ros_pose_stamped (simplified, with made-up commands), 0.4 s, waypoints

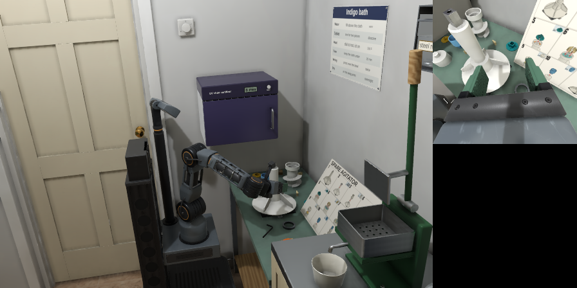R 447 -202 194, 73 58 -37, 65 -75 11, 71. Base. Camera 8 -1577 963, 12 93 -36, 99 -15 -6
pose: {position: {x: 0.4468, y: -0.2019, z: 0.1943}, orientation: {x: -0.764, y: -0.316, z: -0.541, w: 0.153}}
gripper: {position: 0.0710}
base: {forward: 0.0000, left: 0.0000, turn_left: 0.000}

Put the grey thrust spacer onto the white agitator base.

pose: {position: {x: 0.4778, y: -0.2498, z: 0.0907}, orientation: {x: -0.825, y: -0.254, z: -0.483, w: 0.148}}
